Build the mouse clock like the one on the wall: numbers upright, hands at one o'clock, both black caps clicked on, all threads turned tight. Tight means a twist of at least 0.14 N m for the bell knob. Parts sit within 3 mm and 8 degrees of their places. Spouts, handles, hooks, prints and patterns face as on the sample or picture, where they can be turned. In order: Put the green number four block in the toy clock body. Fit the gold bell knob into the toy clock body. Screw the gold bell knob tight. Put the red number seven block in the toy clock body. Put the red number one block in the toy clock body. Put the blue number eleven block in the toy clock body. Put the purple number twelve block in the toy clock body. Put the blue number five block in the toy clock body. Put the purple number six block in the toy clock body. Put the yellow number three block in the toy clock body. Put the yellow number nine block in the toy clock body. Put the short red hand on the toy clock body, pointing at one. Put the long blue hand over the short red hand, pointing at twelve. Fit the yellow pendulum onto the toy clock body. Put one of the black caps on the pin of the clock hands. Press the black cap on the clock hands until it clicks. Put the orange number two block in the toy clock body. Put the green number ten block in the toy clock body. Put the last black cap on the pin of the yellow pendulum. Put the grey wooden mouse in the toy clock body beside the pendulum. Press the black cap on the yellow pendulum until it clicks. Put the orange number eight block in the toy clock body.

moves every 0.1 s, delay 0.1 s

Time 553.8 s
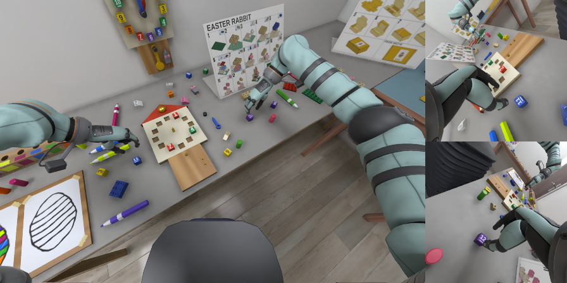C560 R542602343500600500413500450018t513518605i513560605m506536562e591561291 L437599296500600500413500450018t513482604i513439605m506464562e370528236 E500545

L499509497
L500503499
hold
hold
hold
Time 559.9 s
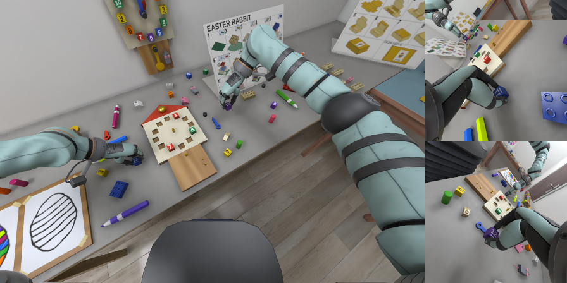C560 R517596343499600500414499449009t513524604i513553606m506538553e576558297 L437614295500600500413500451009t513477604i513447605m506464561e369540238 E500545

L501485499m500500497
L501475500
L502465502501500500500m500500497
L505462511503501499500
L509466523505501499500
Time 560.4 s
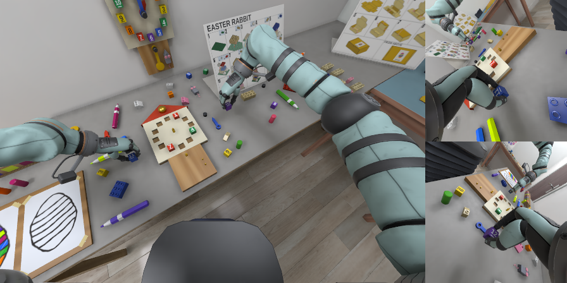C560 R517596343499600500414499449009t513524604i513553606m506538553e576558297 L438602297500600501413501451008t513476604i513447605m506463556e370531237 E500545

L512475534506500498500i501509497m500500498e500522520
L514486541506500498500e503533530
L515494544507500498500
L516499545507500498500m500499498
L515507542507499499500
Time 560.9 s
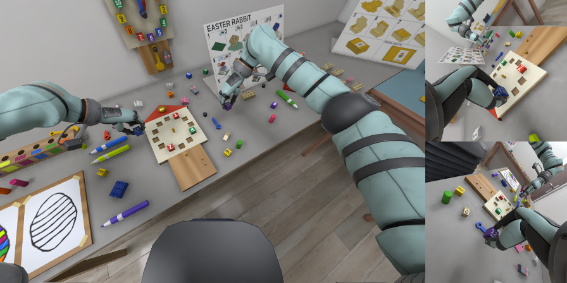C560 R517596343499600500414500449009t513524604i513553606m506538553e576558297 L445593318504599512413509452008t513476604i513447605m506463554e373546252 E500545

L514515537507499499500
L510522527506500499500
L506525515504500499500
L502523505503499500500
Rt502510498 L501517500
